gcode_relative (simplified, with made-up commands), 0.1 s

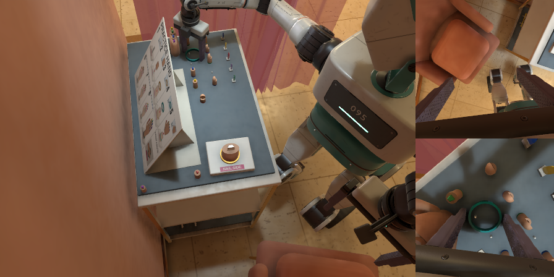R 241 -636 787, 0 0 -100, -33 94 0, 75. L 395 194 1076, 0 0 -100, 0 -100 0, 128. Base. Camera 709 115 1742, -26 -37 -89, -80 60 -1

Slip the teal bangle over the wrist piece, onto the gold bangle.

T1 G91 G1 X0.0 Y0.0 Z0.0 A0.1 B0.1 C0.0 S52.4
